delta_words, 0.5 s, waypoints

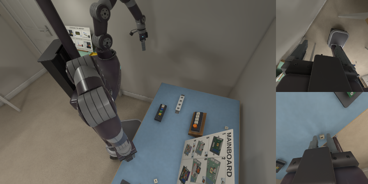R -150 770 213, 0 100 0, -89 0 -45, 32. L -33 597 1071, 0 100 0, 5 0 -100, 94. Base. Camera 805, -10 74 66, 99 13 0

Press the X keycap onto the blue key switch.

R down 24 away 3 L right 0 B500500500
